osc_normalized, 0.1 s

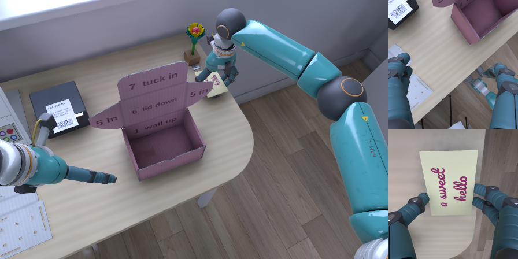R 676 -235 38, 0 -1 -100, 5 -100 1, 66, tips 0 -46 146, 12 37 146, -12 37 146. L 487 192 195, 19 -33 -92, -66 -74 13, 126, tips 0 75 146, 12 -74 147, -12 -74 147. Base. Camera 238 109 746, 39 -27 -88, -40 -91 11

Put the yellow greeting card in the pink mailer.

[-0.071, -0.045, 0.085, -0.001, -0.045, -0.005, 0.19, 0.000, 0.000, 0.000, 0.000, 0.000, 0.000, 0.000, 0.000, 0.000, 0.000, 0.000, 0.000, 0.000, 0.000, 0.000, -1.00, 0.000, 0.000, 0.000, 0.000, 0.000, 0.000, 0.000, 0.000, 0.000, 0.000, 0.000, 0.000]
